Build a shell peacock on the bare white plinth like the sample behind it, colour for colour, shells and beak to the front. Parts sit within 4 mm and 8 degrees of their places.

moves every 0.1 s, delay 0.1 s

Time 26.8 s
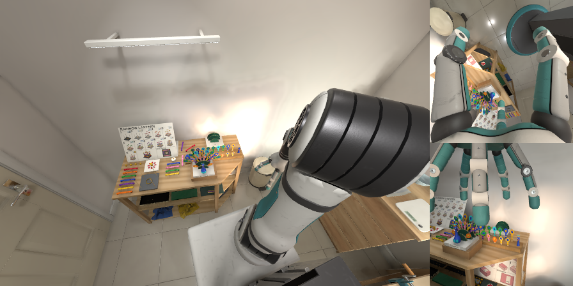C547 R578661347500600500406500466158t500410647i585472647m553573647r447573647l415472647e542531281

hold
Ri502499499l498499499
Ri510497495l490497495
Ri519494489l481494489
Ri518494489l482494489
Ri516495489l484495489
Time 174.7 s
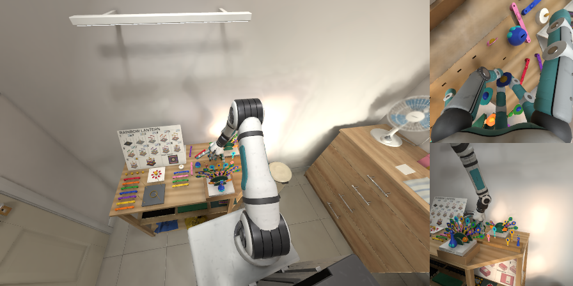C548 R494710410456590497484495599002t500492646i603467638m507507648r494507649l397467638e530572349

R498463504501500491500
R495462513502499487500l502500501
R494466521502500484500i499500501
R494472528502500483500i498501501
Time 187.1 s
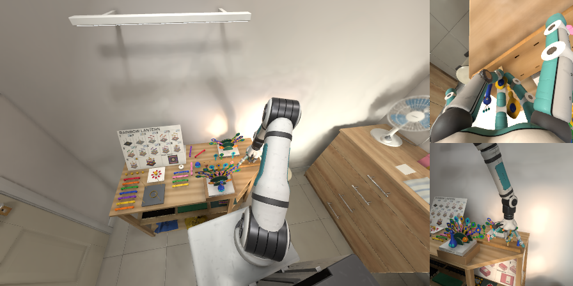C548 R566716408495600504482495598002t500494647i600468639m507508648r494508649l396466637e556571347

R472470518
R466471523500500498500
R461475526500500495500t500503498i501500500m495497497r505495496
R459478527501501491500i502499498l499500499
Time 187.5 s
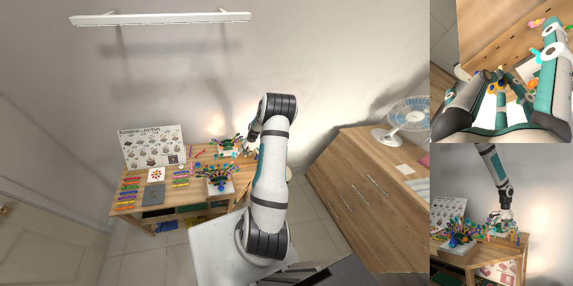C548 R556704415496600504482495598002t500494647i598468641m507508648r494508649l396466637e549566345

R458483527502501488500i502499498
R457487528503501486500t500504498i502499498
R456492528503501485500m496498498l501500500
R456497529503501485500
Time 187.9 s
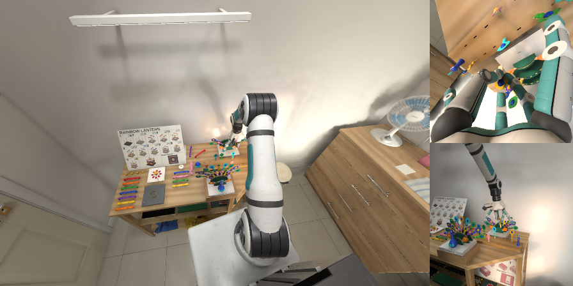C548 R536696429515599507483496598002t500494647i600467639m507508648r494508648l395466636e531569348

R459502528502501486500l503501502
R464505525502500488500
R472508520502500491500
R479509515502500494500
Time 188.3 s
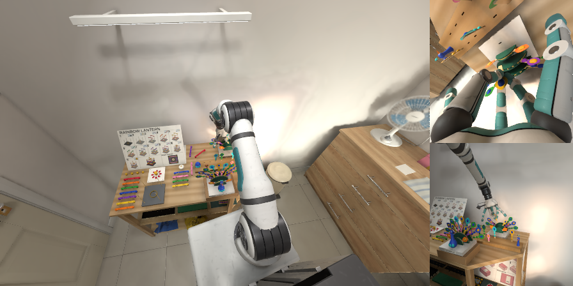C548 R522697439532594509483496598002t500494647i600467639m507508648r494508648l398467637e521579352

R486510511501500496500
R492509509
R497506504500500499500
R500502501
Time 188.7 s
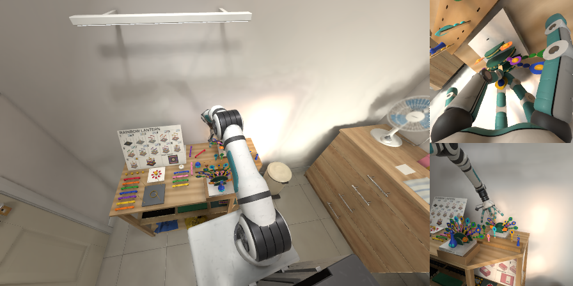C548 R515701445539592510483496598002t500494647i601467639m507508648r494508648l398467638e515590355

R501499499501500500500i501500500m495497497r506495496
hold
R501499499
hold
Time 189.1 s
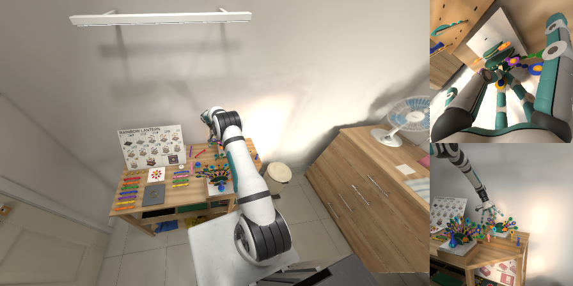C548 R514702445539591511483496598002t500494647i602467638m507508648r494508648l398467638e515590355

Rm496496497r505495497
hold
hold
hold
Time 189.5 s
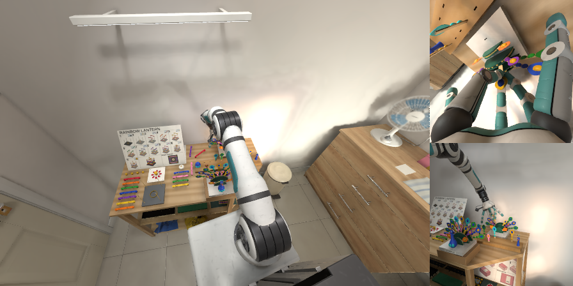C548 R514702445539591511483496598002t500494647i602467638m507508648r494508649l398467638e515591355

hold
R502499499
Rm494496497
hold
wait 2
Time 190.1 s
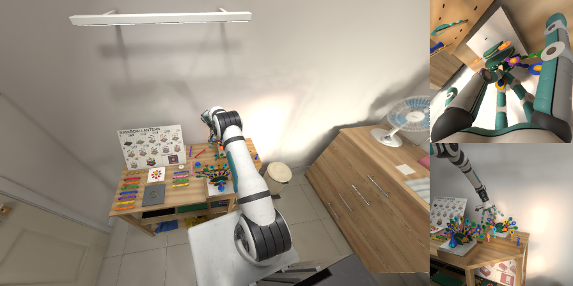C548 R514702445539591511483496598002t500494647i602467638m507508648r494508649l398467638e515590355

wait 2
R501499499499498500500
R501499499499497500500
R501500499499496499500
R501500499498496499500
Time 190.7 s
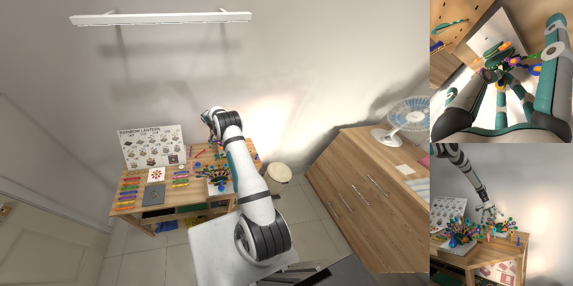C548 R514702445539591511481497598002t500494647i602467638m507508648r494508649l398467638e515590355

R501500499498496500500
R501499500499496500500
R501499499499496499500
R501499499499496499500
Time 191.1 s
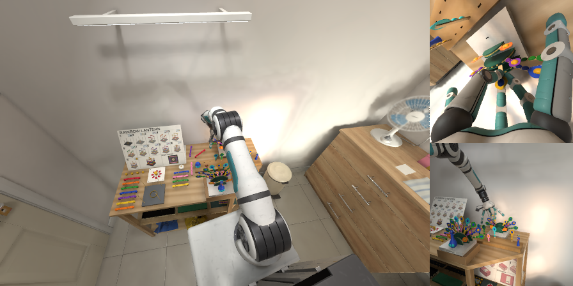C548 R515702445539591511474499597002t500494647i602467638m507508648r494508649l398467638e515590355

R501500499498496500500
R501500499498496500500
R502500499499496500500
R501500499499496499500
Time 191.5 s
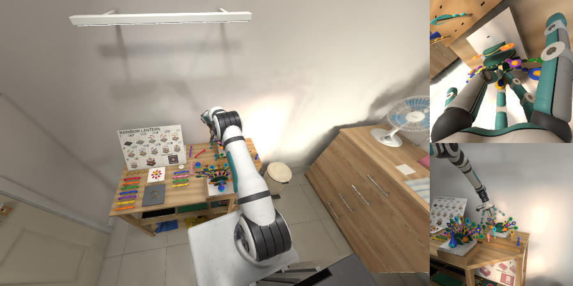C548 R515702445539591511469502595002t500494647i602467638m507508648r494508649l398467638e515591355

R502500499499496499500
R502502499499497500500
R503503499499498500500
R504505499
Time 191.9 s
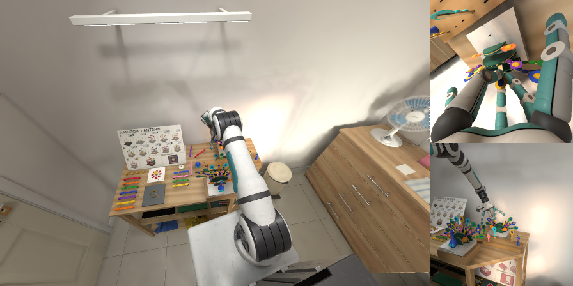C548 R515703445540591512464503593002t500494647i602467638m507508648r494508649l398467638e515590355

R503504499
hold
hold
R501499499
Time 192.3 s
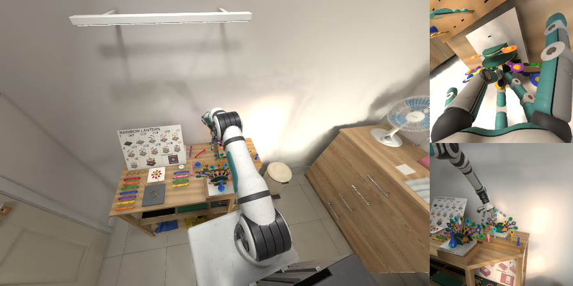C548 R516705445540591512463504593002t500494647i602467638m507508648r494508649l398467638e515592355

Rm494496496r504496497
hold
hold
hold
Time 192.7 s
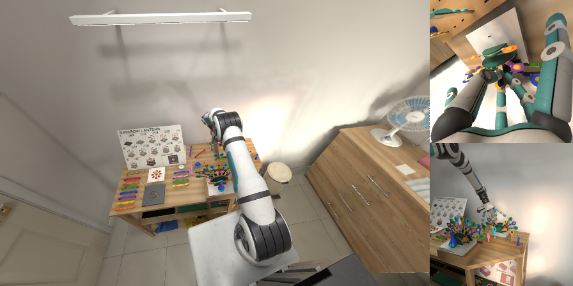C548 R516705445540591512463504593002t500494647i602467638m507508648r494508649l398467638e515592355

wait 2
R502502499
R504505499
R505507500
R504506500
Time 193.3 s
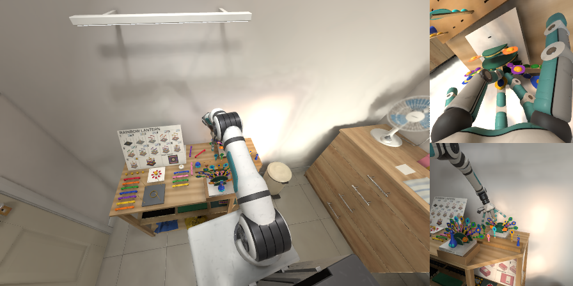C548 R517706445540591512463504593002t500494647i602467638m507508648r494508649l398467638e516592356

R503503500
hold
R501499499
hold
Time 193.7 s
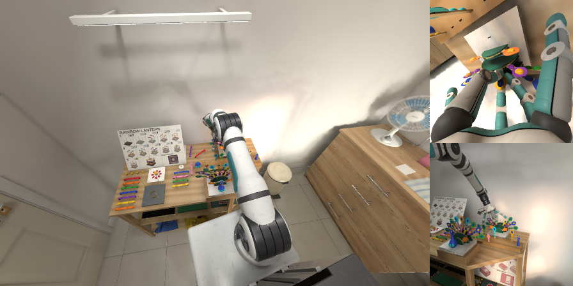C548 R517708445540591512463504593002t500494647i602467638m507508647r494508648l398467638e516594356

hold
Rt500502499m496497498r503497498
Rt500501499m499499499r501499499
Rt500499500m500501500r500501500
Rm500501500
Rt500499500m500501500r500501500
Rt500499500m501501500r499501500
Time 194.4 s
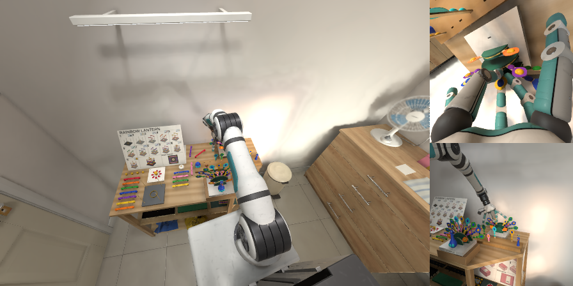C548 R517708445540591512463504593005t500493647i602467638m508509648r493509649l398467638e516593356

Rt500497500m502502500r498502500
Rt500493500i504499497m503505499r497504499l496499497
Rt500490500i507498494m504507499r496506499l493498495
Ri509497493r497505499l491497493
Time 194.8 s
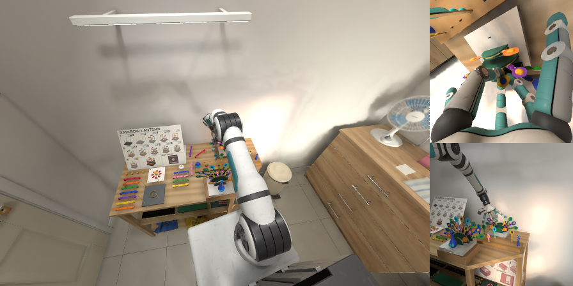C548 R517708445540591512463504593015t500486647i605466636m510513647r491512648l395466636e516593356

Rt500495500i507497494m501503500r498503499l493498494
Ri505498496
Rm499499500l497499498
Ri502499498
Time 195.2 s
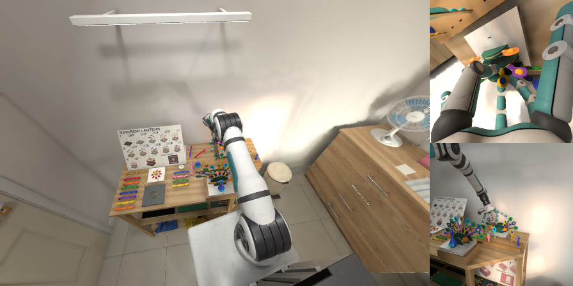C548 R517708445540591512463504593022t500481647i611464631m512516647r489515647l389464630e516593356

hold
hold
R497491498i501500499l499500499
R494483497
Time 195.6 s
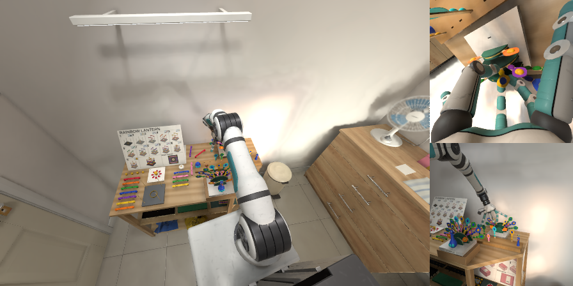C548 R517708445540591512463504593022t500481647i612463630m511515647r489515647l389464630e516593356

R490474496501501501500
R490471493500501502500l498499498
R494467485499503506500
R500469476499505511500
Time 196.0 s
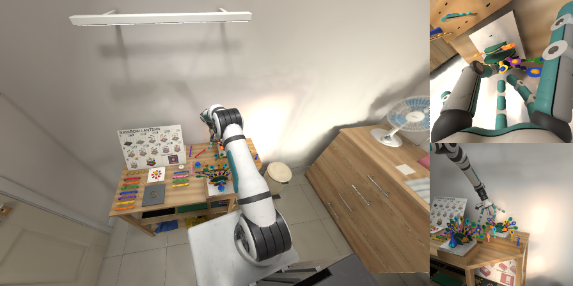C548 R513697443538592512464503593022t500481647i611464631m511515647r489515647l388464630e515586353

R505474469499506514500
R508483465498506516500
R508494463498507516500
R508504464498507516500
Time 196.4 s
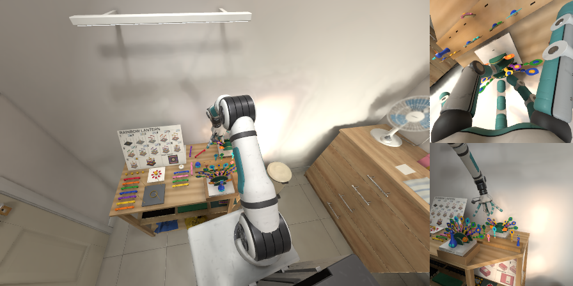C548 R514688428516598507474497596022t500481647i611464631m511515647r489515647l387463629e523566344

R508515466498507516500
R508523469498506515500
R506525476498505512500
R504521485499503508500
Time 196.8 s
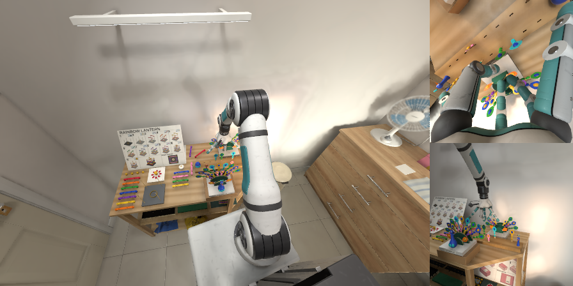C547 R517696416498600504482496598022t500481647i611464631m511515647r489515647l387463629e528562341

R502512493499501504500
R501504497
hold
hold
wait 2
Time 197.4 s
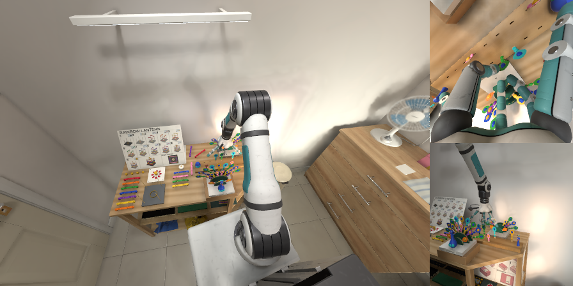C548 R517700413493600503484496599022t500481647i611464631m511515647r489515647l387463629e530563343

hold
R498507498
R496514498501499501500
R496519499
R497519499
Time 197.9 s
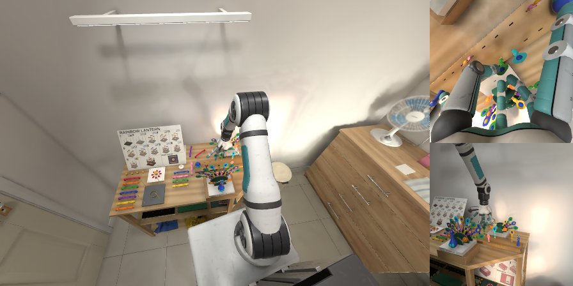C548 R515705413492600503483495599022t500481647i611464631m511515647r489515647l387463629e530566345

R498519499
R498517499
R499510500
hold
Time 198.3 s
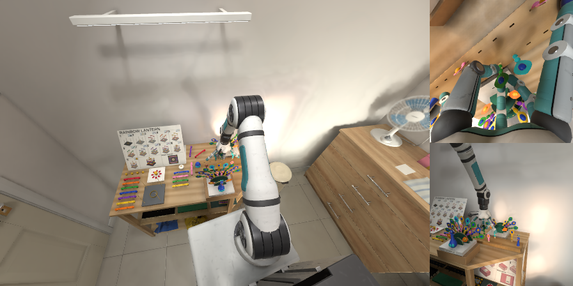C548 R514712413492600503483496598022t500481647i611464631m511515647r489515647l387463629e529570348

hold
Rt500502500m499498500r501498500
R501499499t500506500m497496500r503496500
Rm497496500
Rt500506500m497495500r504496500
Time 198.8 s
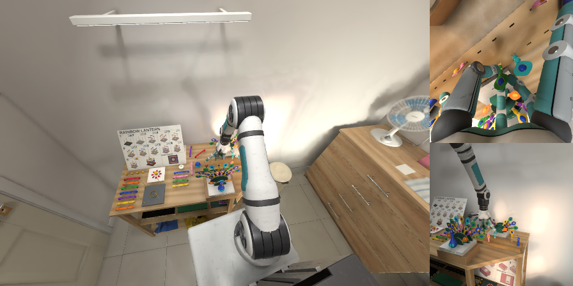C548 R514712413492600503483495598018t500483647i611464631m510514647r490514647l387463629e529570348

Rt500506500m497495500r504495500
Rt500506500m497495500
Rt500506499m496495499r504495499
Rt500505499m495494501r505494501
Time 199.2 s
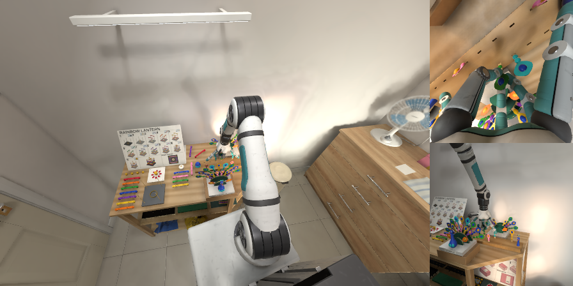C548 R514712413492600503483495598005t500491647i611464631m507509648r493509648l387463629e529570348

Rt500502499m496496500r505494501
Rt500505497i499500500m495496496r504496496l502501502
Ri497501502m495496493r504496493l505502504
Ri496501503r503497494l506502505
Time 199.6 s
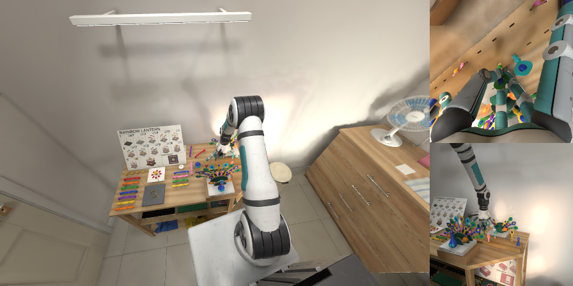C548 R514712413492600503483495598002t500492647i609464632m507507649r494507650l388464630e529570348

Ri498501502m495496496l506502505
Rl506502505
Ri501500499l506502505
R500497499
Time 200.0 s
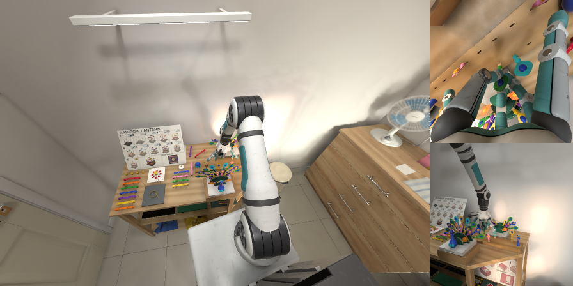C548 R514712413492600503483495598002t500493647i604466637m507507647r494508647l395466635e529570348

R501488499
R500477500500500499500t500505497i497501502r503497498
R498466505501500496500i496501503m496496497r504496497
R494460512501500492500
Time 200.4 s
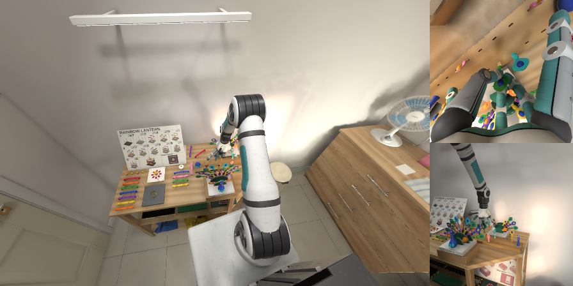C548 R514708413492600504483495598002t500493647i604466637m507507648r493508647l399467639e529567346

R488457522502500488500
R484458530502500485500
R480463536503500483500
R479470540503500482500
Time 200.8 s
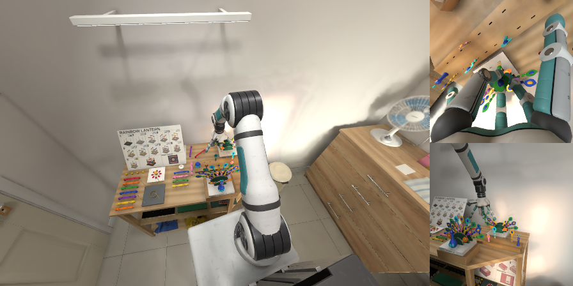C547 R510690422508599506482495598002t500493646i601467639m507507648r494508647l399467639e523563342

R479480542503500482500
R481492542503500483500
R488509536503500485500
R496522528503500488500
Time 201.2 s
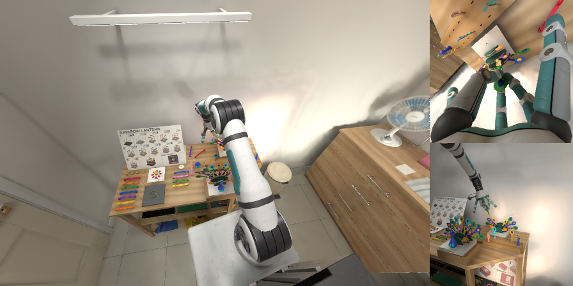C548 R502682440533594510481496598002t500493646i600467639m507507648r494508647l399467639e513576348

R504529518503500491500m497497497r505495496
R509528510502499493500
R511523505502499495500
R510517502501500496500m495496497
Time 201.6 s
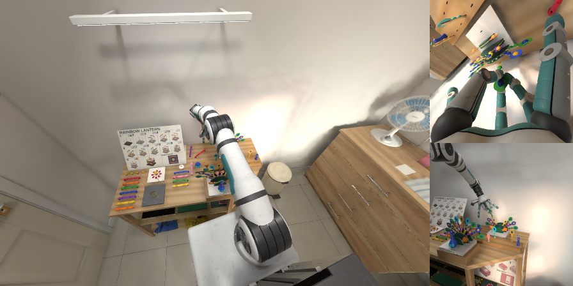C548 R502692449547587513481496598002t500493646i600467639m507508647r494508647l399467639e508595354

R506509500501500498500
hold
hold
hold
